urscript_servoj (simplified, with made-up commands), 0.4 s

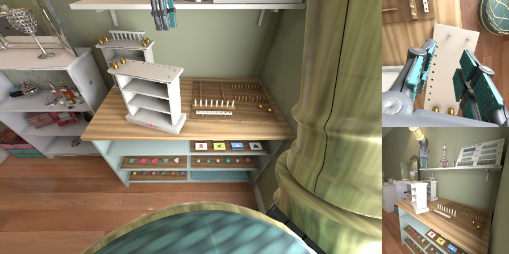R joints 158 1 3 82 -5 -83 143, 741 -219 474, -12 -5 -99, -64 76 4, 37. Torso joints 516. Base. Camera 122 -34 614, 63 -29 -73, -42 -91 0
servoj([2.7639, 0.0205, 0.0533, 1.4376, -0.0845, -1.4543, 2.4974])
rq_move(172)
set_torso([0.516])
set_base([0.000, 0.000, 0.0000])

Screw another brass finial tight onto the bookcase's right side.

servoj([2.6722, 0.0516, 0.0354, 1.3442, -0.2400, -1.7732, 2.2343])
set_base([0.000, 0.000, 0.0001])
